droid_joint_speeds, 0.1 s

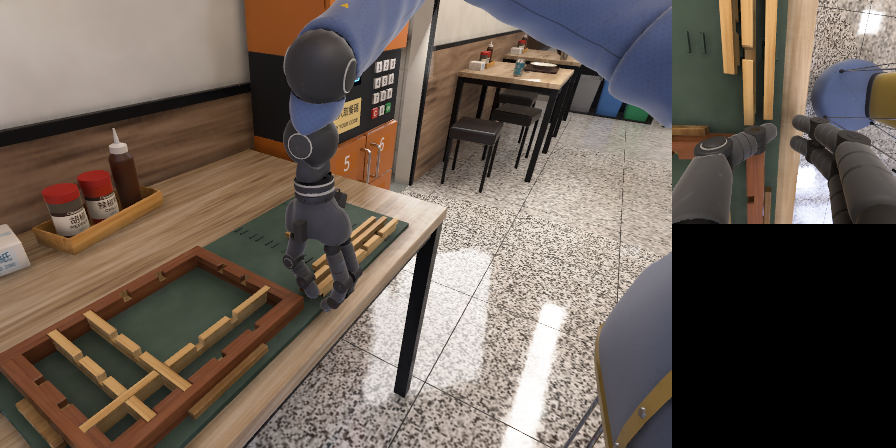R joints 114 31 -118 127 -66 12 11, 569 -105 52, -9 0 -100, -99 15 9, 18, tips 0 -21 176, 15 20 178, -15 19 178. Torso joints 547. Base. Camera 344 367 489, 34 -79 -50, -91 -42 4

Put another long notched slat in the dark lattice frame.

[0.01, 0.09, -0.02, 0.04, -0.02, -0.02, -0.06, 0.89, 0.000, 0.000, 0.000, 0.000, 0.000, 0.000, 0.000, 0.000, 0.000, 0.000, 0.000, 0.000, 0.00]
